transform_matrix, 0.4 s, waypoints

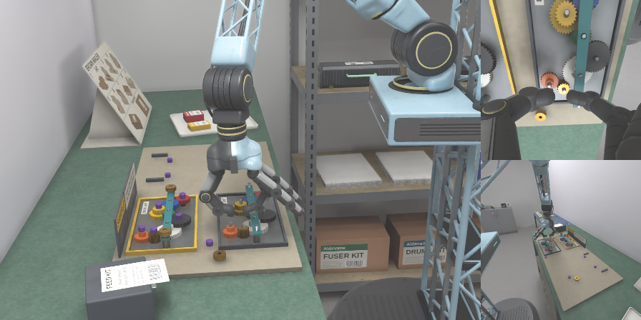R 509 396 67, -4 0 -100, -100 -7 4, 16, tips 0 -21 158, 30 124 157, 0 18 160, -30 125 157. Base. Camera 407 1512 639, 8 -92 -37, -100 -7 -3
matrix: 0.073 -0.996 -0.043 0.509 -0.997 -0.073 -0.001 0.396 -0.002 0.043 -0.999 0.067; gripper: 0.016; thumb: 0.000 -0.021 0.158; index: 0.030 0.124 0.157; middle: 0.000 0.018 0.160; ring: -0.030 0.125 0.157
base: 0.000 0.000 0.000

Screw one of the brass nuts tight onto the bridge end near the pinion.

matrix: 0.001 -0.999 -0.035 0.539 -1.000 -0.001 0.005 0.486 -0.005 0.035 -0.999 0.056; middle: 0.000 0.019 0.160; ring: -0.030 0.124 0.158
